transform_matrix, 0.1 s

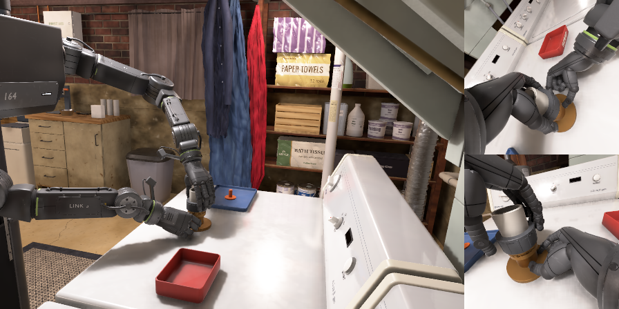R 523 79 13, 23 75 -63, 96 -27 3, 11, tips 18 22 103, 16 55 103, 5 37 62, -8 34 54, -18 33 49. L 524 102 71, -1 2 -100, -68 74 2, 67, tips 12 1 104, 18 -79 106, 3 -79 106, -11 -79 102, -23 -80 90. Base. Camera 766 -727 424, -16 96 -23, 98 17 3
right matrix: 0.150 0.962 0.229 0.523 0.608 -0.272 0.745 0.079 0.779 0.027 -0.626 0.013; gripper: 0.011; thumb: 0.018 0.022 0.103; index: 0.016 0.055 0.103; middle: 0.005 0.037 0.062; ring: -0.008 0.034 0.054; little: -0.018 0.033 0.049
left matrix: -0.735 -0.678 -0.005 0.524 -0.678 0.735 0.017 0.102 -0.008 0.017 -1.000 0.071; gripper: 0.067; thumb: 0.012 0.001 0.104; index: 0.018 -0.079 0.106; middle: 0.003 -0.079 0.106; ring: -0.011 -0.079 0.102; little: -0.023 -0.080 0.090
base: 0.000 0.000 0.000

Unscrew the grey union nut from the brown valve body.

right matrix: 0.171 0.962 0.210 0.522 0.621 -0.271 0.735 0.080 0.764 0.005 -0.645 -0.003; gripper: 0.020; thumb: 0.012 0.017 0.104; index: 0.013 0.062 0.105; middle: 0.005 0.037 0.061
left matrix: -0.952 -0.305 0.005 0.530 -0.305 0.952 0.006 0.105 -0.007 0.005 -1.000 0.072; gripper: 0.066; thumb: 0.012 0.000 0.104; middle: 0.003 -0.079 0.105; little: -0.023 -0.080 0.089
